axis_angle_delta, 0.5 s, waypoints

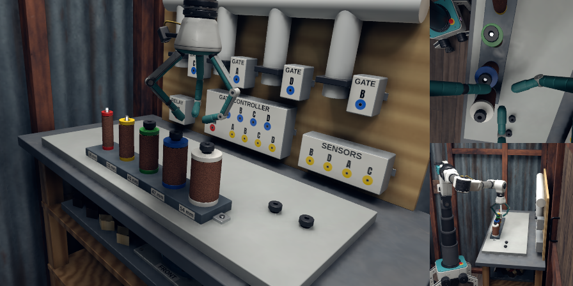R 375 -438 1003, 0 0 -100, 68 -73 -1, 38, tips 0 -25 167, 22 12 168, -21 13 168. Base. Camera -221 -640 1196, 91 24 -32, 28 -96 7

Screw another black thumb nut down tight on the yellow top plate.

position: -0.9 -11.6 -3.8; rotation: 0.00 0.00 1.00 70.7; gripper: 3.8; thumb: 0.0 0.1 -0.1; index: 0.0 0.0 0.0; middle: 0.0 0.1 0.0
base: 0.0 0.0 0.0
